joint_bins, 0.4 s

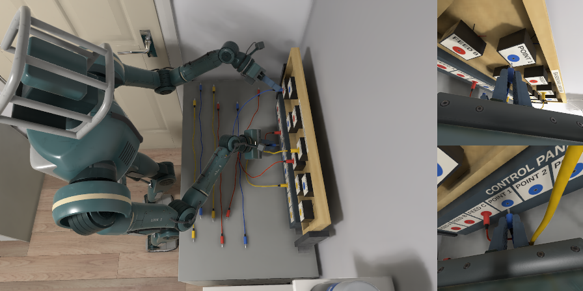R joints 34 -1 -51 73 -16 -57 -101, 608 30 64, 82 9 -57, -14 -92 -35, 11. L joints 35 18 -9 94 50 -64 -149, 636 163 260, 72 -55 -41, -9 -66 74, 11. Torso joints 424. Base. Camera 342 -460 1173, 5 43 -90, 98 -17 -3

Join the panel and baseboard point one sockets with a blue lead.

133 126 129 120 131 132 127 0 135 127 126 117 132 130 122 0 128 128 128 128
